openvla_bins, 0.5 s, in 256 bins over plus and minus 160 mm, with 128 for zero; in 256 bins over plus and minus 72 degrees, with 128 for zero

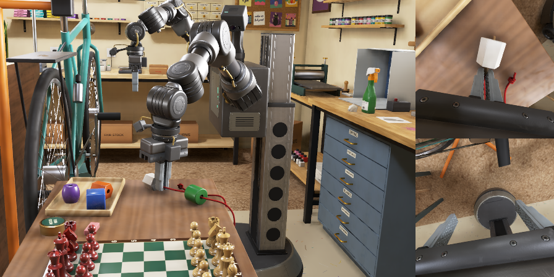R -282 -203 1795, -3 97 23, -13 -23 96, 110. L -113 114 1138, -8 96 28, 76 -12 64, 6. Camera 393, 3 -97 -23

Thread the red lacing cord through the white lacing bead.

128 128 128 128 128 128 255 124 127 133 128 128 128 0
